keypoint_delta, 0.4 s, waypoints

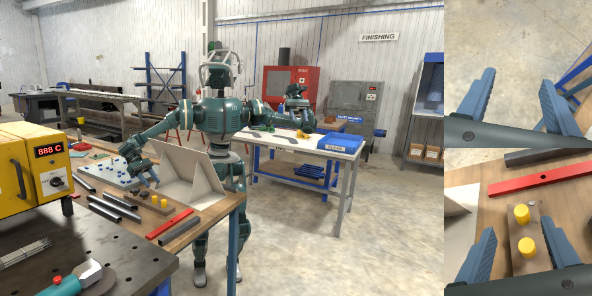R -304 497 1125, 67 60 -44, -55 0 -84, 49. L 368 224 1248, -1 62 -79, -100 -2 0, 49. Base. Camera 619, 1 28 96, 100 -2 0

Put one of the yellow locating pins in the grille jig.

R510571493497503499495504500 L500500500 B500500500
